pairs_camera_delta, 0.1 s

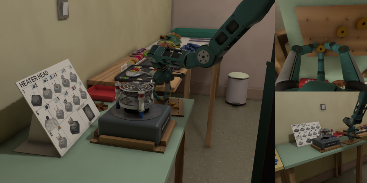R 123 34 1546, -1 95 30, -62 23 -75, 20, tips 0 -19 152, 16 9 152, -16 9 152. Base. Camera 517, 1 -95 -30

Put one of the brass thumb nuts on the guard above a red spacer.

position x=+0 y=-6 z=-2 grip=-15 thumb thumb_x=+0 thumb_y=+11 thumb_z=-5 index index_x=-13 index_y=-7 index_z=-8 middle middle_x=+13 middle_y=-7 middle_z=-8 | base forward=+0 left=+0 turn_left=+0.0
